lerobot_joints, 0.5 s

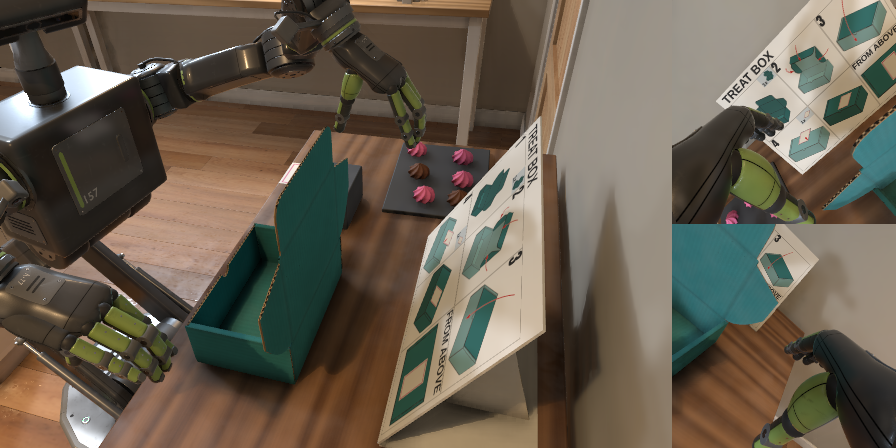R joints 87 74 -53 108 87 -76 16, 483 -333 185, 20 7 -98, 93 30 21, 96, tips 15 -12 123, 21 106 124, 4 106 125, -13 107 122, -28 104 102. L joints 106 18 -62 67 63 -100 42, 596 107 255, 0 0 -100, -100 -1 0, 96, tips 15 12 123, 21 -105 124, 4 -106 125, -13 -107 122, -28 -104 102. Torso joints 227. Base. Camera 874 -539 636, -38 69 -62, 89 45 -5
{"right_j1.pos": 87.3, "right_j2.pos": 74.0, "right_j3.pos": -52.9, "right_j4.pos": 107.6, "right_j5.pos": 86.7, "right_j6.pos": -75.7, "right_j7.pos": 15.9, "right_grip.pos": 100, "right_thumb_x.pos": 15.0, "right_thumb_y.pos": -12.0, "right_thumb_z.pos": 123.1, "right_index_x.pos": 21.1, "right_index_y.pos": 105.6, "right_index_z.pos": 124.2, "right_middle_x.pos": 4.0, "right_middle_y.pos": 106.3, "right_middle_z.pos": 125.3, "right_ring_x.pos": -12.5, "right_ring_y.pos": 106.7, "right_ring_z.pos": 121.6, "right_little_x.pos": -28.1, "right_little_y.pos": 104.4, "right_little_z.pos": 102.2, "left_j1.pos": 106.0, "left_j2.pos": 18.1, "left_j3.pos": -62.1, "left_j4.pos": 66.9, "left_j5.pos": 62.9, "left_j6.pos": -100.4, "left_j7.pos": 41.6, "left_grip.pos": 100, "left_thumb_x.pos": 15.1, "left_thumb_y.pos": 11.8, "left_thumb_z.pos": 123.2, "left_index_x.pos": 21.1, "left_index_y.pos": -105.3, "left_index_z.pos": 124.3, "left_middle_x.pos": 4.0, "left_middle_y.pos": -106.0, "left_middle_z.pos": 125.3, "left_ring_x.pos": -12.5, "left_ring_y.pos": -106.6, "left_ring_z.pos": 121.6, "left_little_x.pos": -28.1, "left_little_y.pos": -104.3, "left_little_z.pos": 102.3, "t1.pos": 226.8, "forward.pos": 0.0, "left.pos": 0.0, "turn_left.pos": 0.0}

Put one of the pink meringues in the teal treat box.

{"right_j1.pos": 87.3, "right_j2.pos": 74.1, "right_j3.pos": -52.9, "right_j4.pos": 107.5, "right_j5.pos": 86.7, "right_j6.pos": -75.6, "right_j7.pos": 15.8, "right_grip.pos": 100, "right_thumb_x.pos": 14.9, "right_thumb_y.pos": -12.0, "right_thumb_z.pos": 123.1, "right_index_x.pos": 21.1, "right_index_y.pos": 105.6, "right_index_z.pos": 124.3, "right_middle_x.pos": 3.9, "right_middle_y.pos": 106.3, "right_middle_z.pos": 125.3, "right_ring_x.pos": -12.6, "right_ring_y.pos": 106.7, "right_ring_z.pos": 121.6, "right_little_x.pos": -28.2, "right_little_y.pos": 104.3, "right_little_z.pos": 102.2, "left_j1.pos": 100.1, "left_j2.pos": 25.7, "left_j3.pos": -64.4, "left_j4.pos": 75.1, "left_j5.pos": 56.3, "left_j6.pos": -102.9, "left_j7.pos": 55.1, "left_grip.pos": 72, "left_thumb_x.pos": 15.2, "left_thumb_y.pos": -11.4, "left_thumb_z.pos": 124.5, "left_index_x.pos": 21.0, "left_index_y.pos": -87.6, "left_index_z.pos": 125.7, "left_middle_x.pos": 4.1, "left_middle_y.pos": -90.4, "left_middle_z.pos": 125.3, "left_ring_x.pos": -12.5, "left_ring_y.pos": -87.2, "left_ring_z.pos": 121.6, "left_little_x.pos": -27.6, "left_little_y.pos": -89.6, "left_little_z.pos": 108.8, "t1.pos": 226.8, "forward.pos": 0.0, "left.pos": -0.1, "turn_left.pos": 0.0}
